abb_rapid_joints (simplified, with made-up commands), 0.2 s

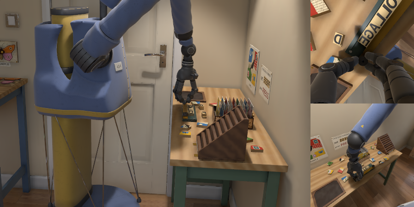R joints 137 5 -124 131 -40 20 -13, 485 70 867, -1 0 -100, -72 -69 0, 13, tips 0 -20 176, 15 16 178, -15 17 177. Torso joints 511. Base. Camera 824 -1874 1414, -24 93 -28, 97 26 3
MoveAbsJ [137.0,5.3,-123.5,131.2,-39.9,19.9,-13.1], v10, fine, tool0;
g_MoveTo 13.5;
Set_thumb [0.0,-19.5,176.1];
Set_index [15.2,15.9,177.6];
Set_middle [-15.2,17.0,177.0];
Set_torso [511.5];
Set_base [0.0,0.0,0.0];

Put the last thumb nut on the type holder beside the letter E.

MoveAbsJ [135.9,6.0,-122.5,131.3,-41.9,19.3,11.5], v30, fine, tool0;
g_MoveTo 0.0;
Set_thumb [0.0,-8.6,172.1];
Set_index [15.2,8.4,174.4];
Set_middle [-15.2,11.4,175.0];
Set_base [0.0,-0.1,0.0];
